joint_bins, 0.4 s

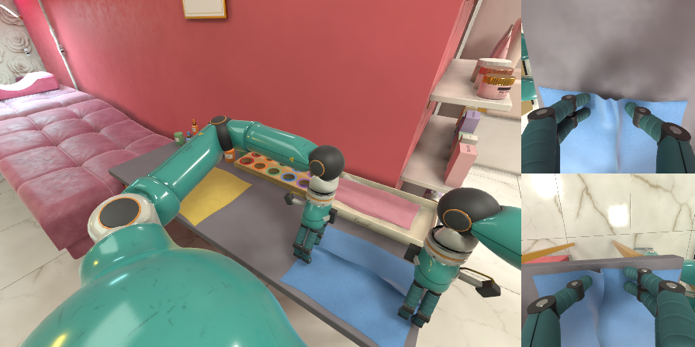R joints 121 91 -69 132 108 -91 -110, 398 -232 20, -3 0 -100, -100 0 3, 43, tips 0 -31 145, 12 29 147, -12 29 146. L joints 131 45 -73 112 -74 91 97, 398 -7 19, -8 -1 -100, 100 0 -8, 48, tips 0 32 145, 12 -33 147, -12 -33 147. Torso joints 251. Base. Camera 15 -157 503, 65 52 -55, 61 -79 -2

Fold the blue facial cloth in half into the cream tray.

126 131 129 136 118 133 133 85 128 127 129 128 130 128 128 130 129 130 128 127 134 122 127 134 71 128 123 128 128 134 128 128 134 128 128 128 128 128
